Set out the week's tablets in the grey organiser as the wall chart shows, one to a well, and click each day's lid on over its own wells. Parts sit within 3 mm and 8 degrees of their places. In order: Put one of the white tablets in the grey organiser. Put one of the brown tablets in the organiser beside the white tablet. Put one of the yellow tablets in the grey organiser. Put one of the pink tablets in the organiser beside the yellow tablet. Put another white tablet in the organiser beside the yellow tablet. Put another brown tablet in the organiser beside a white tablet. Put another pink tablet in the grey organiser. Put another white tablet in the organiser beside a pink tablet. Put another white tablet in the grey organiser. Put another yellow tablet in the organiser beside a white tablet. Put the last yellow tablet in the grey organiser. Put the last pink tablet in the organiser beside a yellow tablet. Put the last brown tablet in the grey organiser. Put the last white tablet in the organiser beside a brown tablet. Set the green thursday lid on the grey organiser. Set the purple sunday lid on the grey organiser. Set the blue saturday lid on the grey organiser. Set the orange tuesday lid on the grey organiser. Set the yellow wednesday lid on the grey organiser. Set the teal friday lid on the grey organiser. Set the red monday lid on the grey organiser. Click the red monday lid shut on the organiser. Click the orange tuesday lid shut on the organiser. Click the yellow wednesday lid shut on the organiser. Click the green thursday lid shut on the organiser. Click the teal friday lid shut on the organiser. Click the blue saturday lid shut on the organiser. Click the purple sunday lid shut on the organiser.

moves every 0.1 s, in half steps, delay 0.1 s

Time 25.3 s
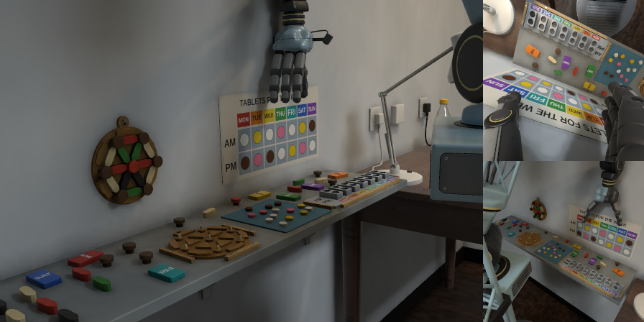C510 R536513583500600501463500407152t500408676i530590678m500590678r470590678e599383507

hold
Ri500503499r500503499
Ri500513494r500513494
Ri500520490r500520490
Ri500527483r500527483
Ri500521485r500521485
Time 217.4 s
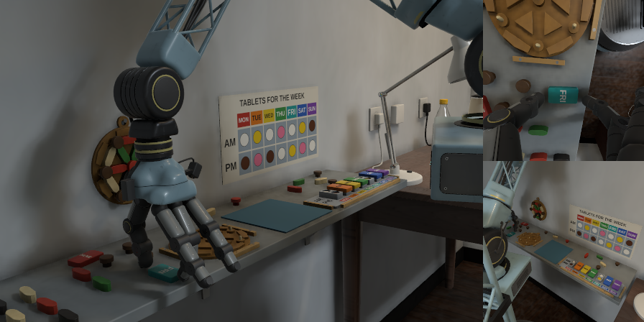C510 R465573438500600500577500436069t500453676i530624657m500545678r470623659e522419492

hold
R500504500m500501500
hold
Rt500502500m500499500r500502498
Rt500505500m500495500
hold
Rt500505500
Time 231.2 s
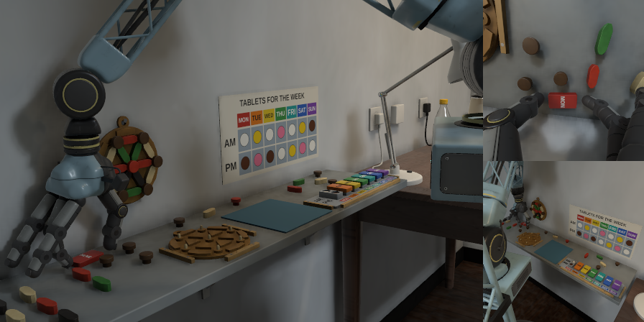C510 R428572457494600504442500419070t500452676i530625657m500545678r470624657e513424476

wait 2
R500504500
hold
Rt500502500m500499501
Rt500505500m500495501
Rm500495500
Rt500505500m500495500
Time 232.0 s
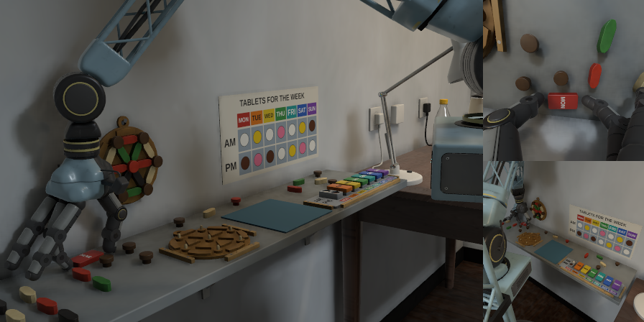C510 R427572457494600503442499419069t500453676i530625657m500545678r470624657e513424477

Rt500505500m500495500
Rt500505500m500495500
Rt500505500m500495500
Rt500505500m500495500
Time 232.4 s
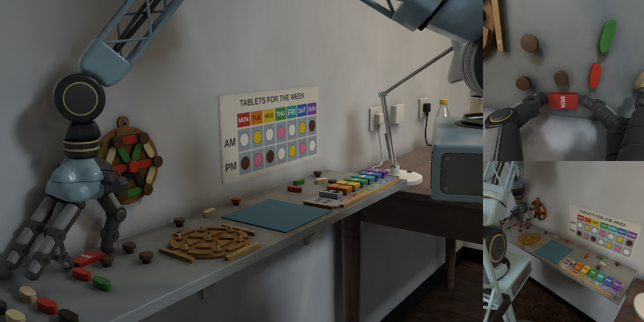C510 R427572457494600504442499419060t500457676i530625657m500540678r470624657e513424476

Rt500505500m500495500
Rt500506500m500495500
Rm500495500
Rt500502499i500499501m500497499
R501504499i500496504r500496503
R501498499t500503499i500494505m500496499r500494505
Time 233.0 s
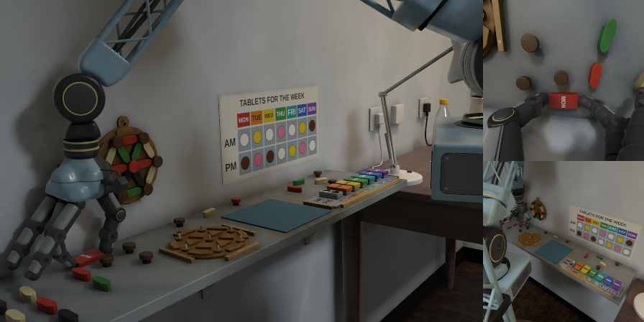C510 R427573457494600504442500419055t500460676i530624658m500538678r470623658e513425476

R506488497r500494505
R510472493r500495504
R518460487i500497502
R543454486500504500500
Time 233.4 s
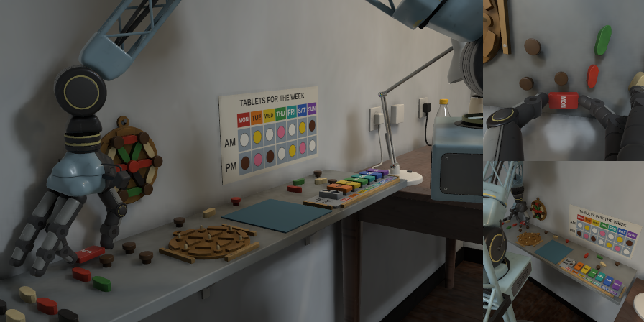C510 R429568455494600504442499419054t500460676i530618663m500538678r470617663e516420476

R568452489500512500500
R593466503500522500500e557438495
R606488519500528497500e554444497
R602500534500530497500
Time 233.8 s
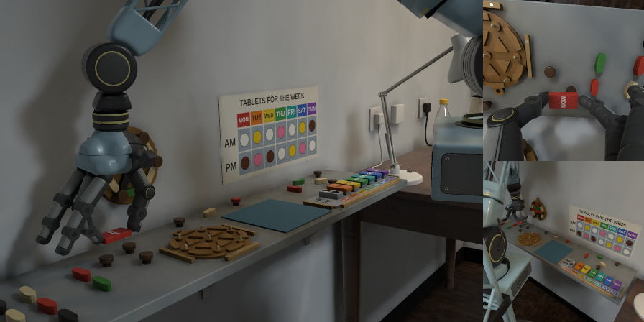C510 R448561456494600505431499428054t500460676i530616663m500538678r470616663e527407474

R592500544499530499500
R587500549500530500500
R586500553501532499500
R583500550500532497500
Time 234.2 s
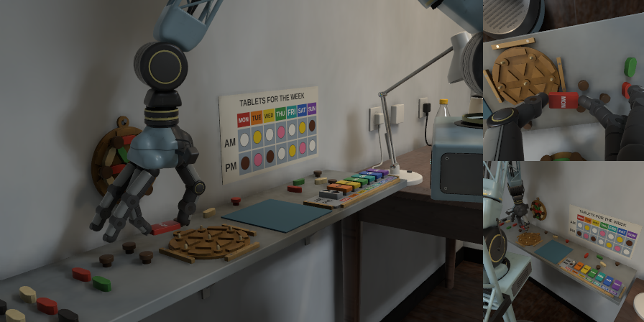C510 R467561466495600506416499445054t500460676i530616664m500538678r470616664e537399474

R579500554500530497500
R579500557500530497500
R576498557501530499500
R575498558501530499500
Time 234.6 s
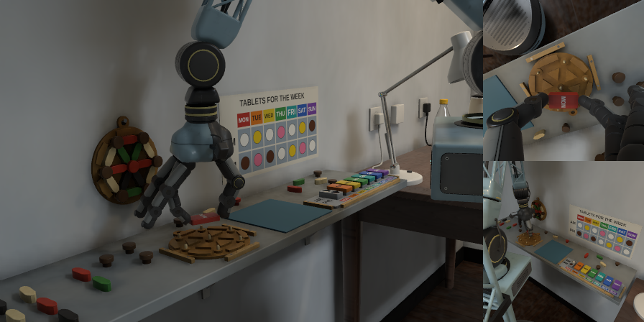C510 R483561477497600506406499465054t500460676i530616664m500538678r470616664e545393475

R575500558500530500500
R573500560500532500500
R572500561500532497500
R569500561500530497500
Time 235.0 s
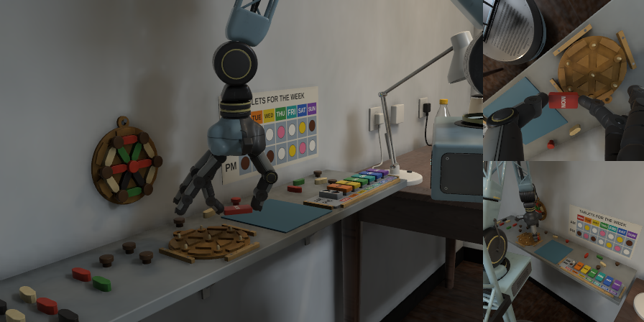C510 R497561489498600507401499485054t500460676i530616664m500538678r470616664e551390477

R570500563501530499500
R570498563501530499500
R568498563500530500500
R565500565500530500500
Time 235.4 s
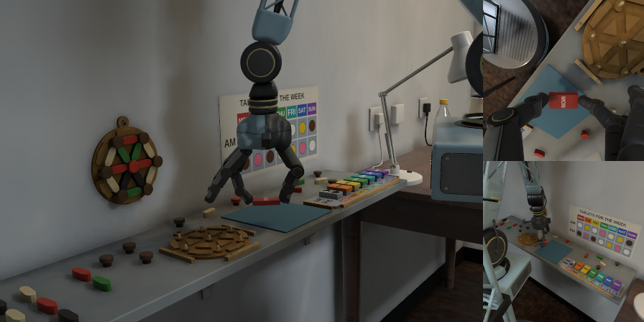C510 R514561504500600507401499510054t500460676i530616664m500538678r470616664e559387483

R566500567501532499500
R566500567501532499500
R565500565501530499500
R563500567500530500500
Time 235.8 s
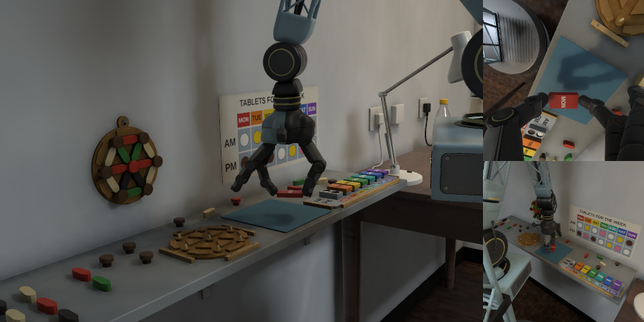C510 R526561516501600507405499530054t500460676i530616664m500538678r470616664e563386487

R563500567500530500500
R563500570501530499500
R562500568501530499500
R559502565501530499500
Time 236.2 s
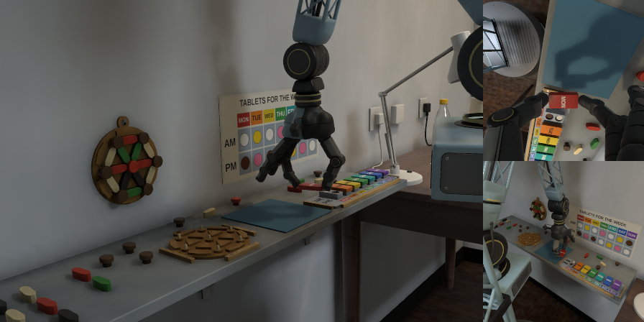C510 R541561533503600506415499553054t500460676i530616664m500538678r470616664e571386496

R558504564501528499500
R542512551500522500500
R528518534500514500500
R514514517501508499500
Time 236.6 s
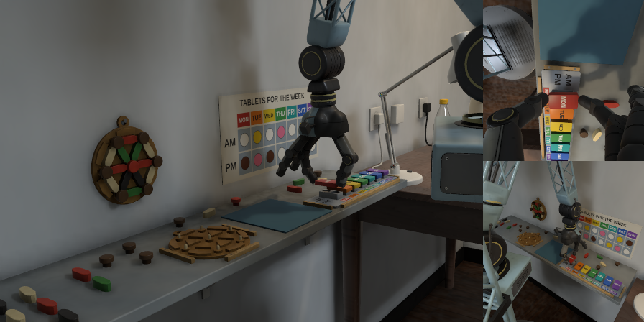C510 R551564544504600505425499566054t500460676i530616664m500538678r470616664e573388504

hold
hold
hold
hold
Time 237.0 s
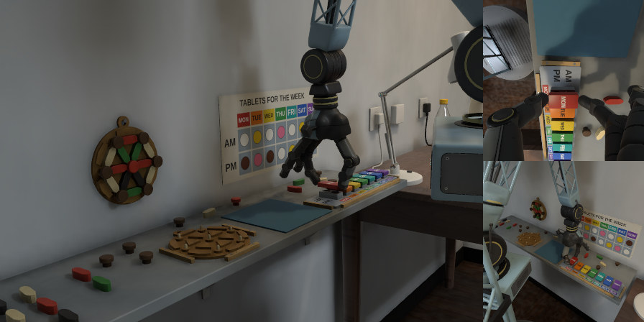C510 R552564544504600506426499567054t500460676i530616664m500538678r470616664e572388504

R500506497
R501510496
R501512496
R500512497
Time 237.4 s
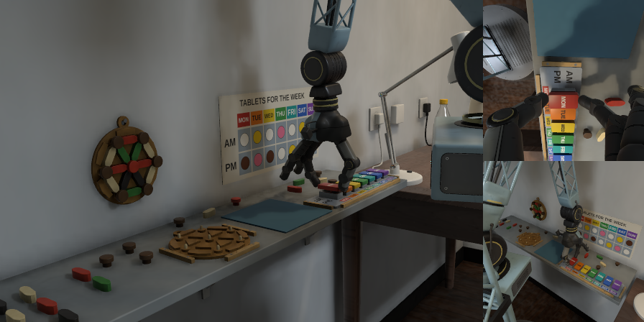C510 R552566544504600506426499567054t500460676i530616664m500538678r470616664e571389505

R500512500
R500512500
hold
R500502500
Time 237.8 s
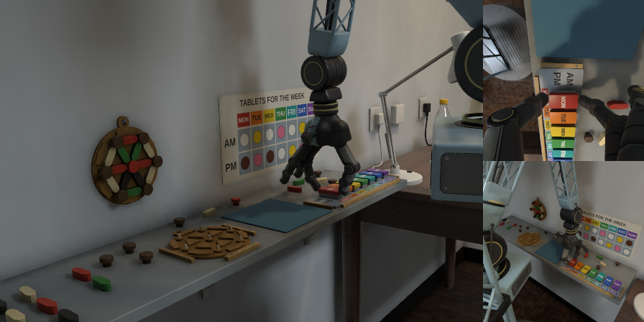C510 R552568543504600506426500567054t500460676i530616664m500538678r470616664e569390506

hold
hold
Rt500501500m500498500
Rt500501500m500500501
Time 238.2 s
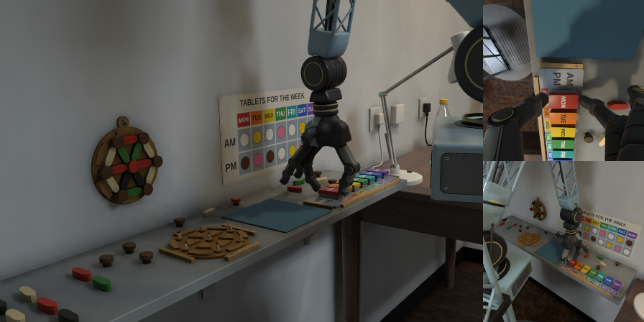C510 R552568544504600506426499567055t500460676i530616664m500538678r470616664e569390506

Rt500499500m500501500
Rt500499500
Rt500498500m500501499
Rt500498500m500502500
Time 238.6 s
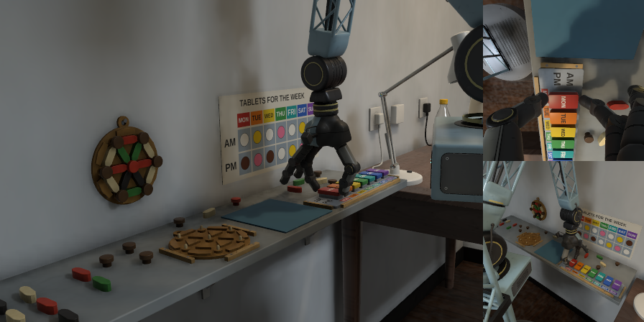C510 R552568544504600506426499567057t500459676i530616664m500539678r470616664e569390506

Rt500494500i500501499m500505500r500501499
Rt500494500i500505497m500506500r500504497
Rt500495500i500506495r500506495
Ri500506496r500506495
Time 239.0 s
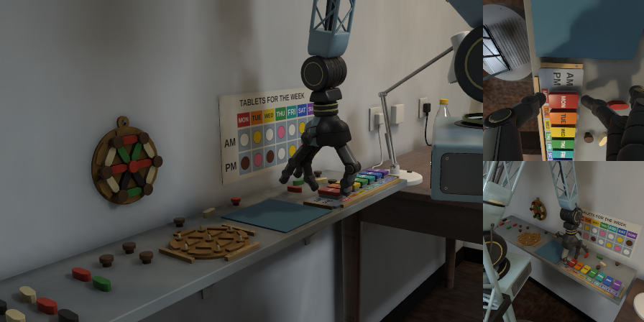C510 R552568544504600506426499567066t500454676i530620661m500544678r470619662e569390506

Ri500504497
Rr500503498
R500494500i500501499
R500486500
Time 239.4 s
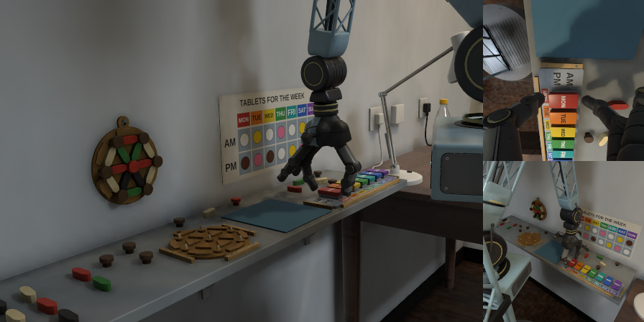C510 R552568544504600506426499567069t500453676i530624657m500545678r470625657e569390506

R500476500
R501470499
R500474500
hold
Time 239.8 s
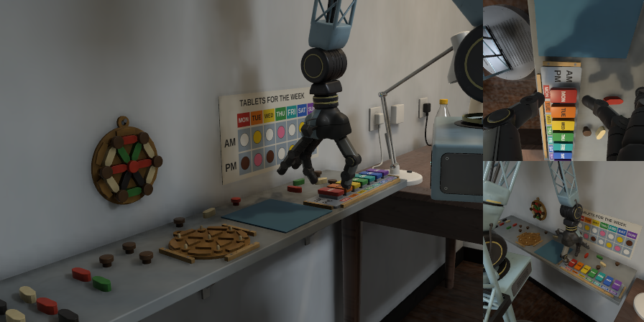C510 R552562544504600506426499567069t500453676i530624657m500545678r470625657e573387502

hold
R500500500
hold
hold
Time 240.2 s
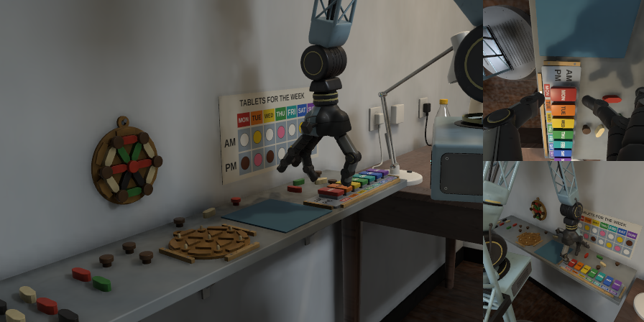C510 R552562544504600506426499567069t500453676i530624657m500545678r470625657e574387502

Rt500502500m500499500
Rt500505500m500495500
R501500501499498501500t500509500m500492500
Rt500511500m500489500
R501500504497498503500t500512500m500489500
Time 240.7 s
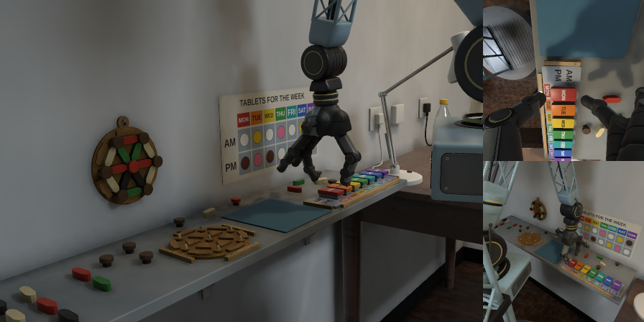C510 R552562544504600505426499567058t500458676i530624657m500540678r470625657e575387502

Rt500512500m500489500
R503500503496500501500t500512500m500489500
R501500501t500512500m500489500
R503500503499500501500t500512500m500489500
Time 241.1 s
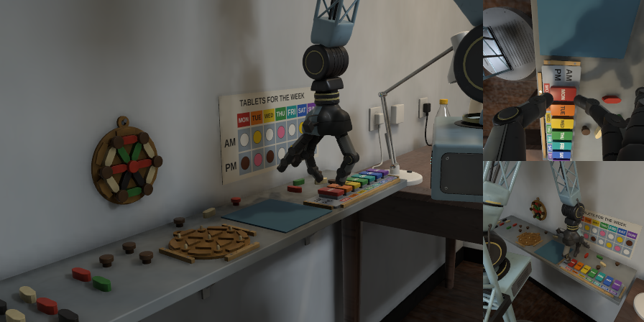C510 R552562544503600503425500567031t500472676i530624657m500526678r470625657e577387505

R501500501497498503500t500510500m500489500
R501500501t500507498i500498502m500490497r500499501
R501500504497500503500t500501500i500501500m500500501r500500499
R500500503t500502500m500500501
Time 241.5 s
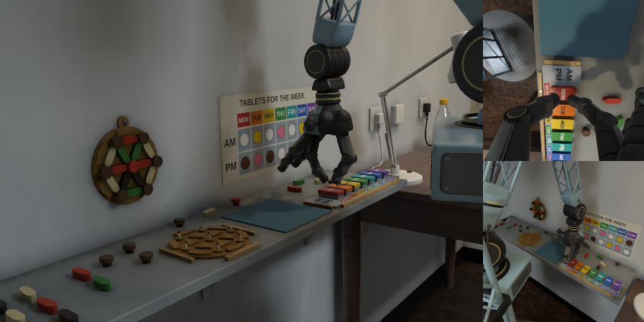C510 R552562545502600502425500566009t500482676i530624657m500515677r470624657e578387506

R503500503499500501500t500505498i500499501m500494498r500500499
R501502501499500501500t500515494i500496504m500477489r500499501
R501504501499500501500t500501500i500500499m500499500r500505496
R500504500t500506498i500499501m500492497r500503497
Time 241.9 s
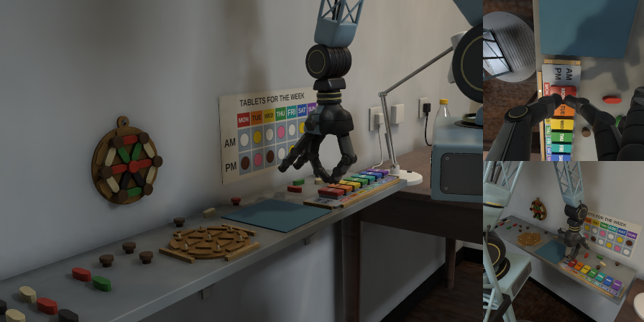C510 R553562545500600500425500566000t500488674i530622659m500507674r470619662e580387508

Rt500496502i500503497m500506503r500505496
Rr500505496
R500500500r500505496
Ri500504496
